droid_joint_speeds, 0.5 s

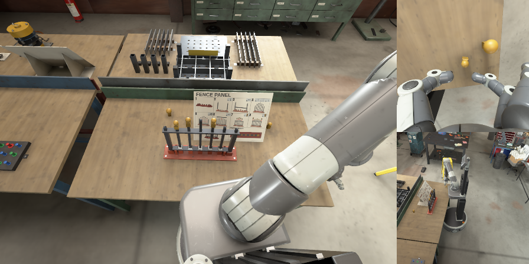R joints 64 46 -12 116 20 24 12, 190 -453 96, 1 0 -100, -42 -91 0, 37, tips 0 -32 158, 30 124 157, 0 29 160, -30 124 157. Torso joints 862. Base. Head -10 58. Camera 8 144 957, 52 -9 -85, -17 -98 0

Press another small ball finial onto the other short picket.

[-0.05, 0.11, -0.05, -0.07, 0.07, -0.04, 0.13, 0.76, 0.000, 0.000, 0.000, 0.000, 0.000, 0.000, 0.000, 0.000, 0.000, 0.000, 0.000, 0.000, 0.000, 0.000, 0.000, 0.000, 0.00, 0.00]
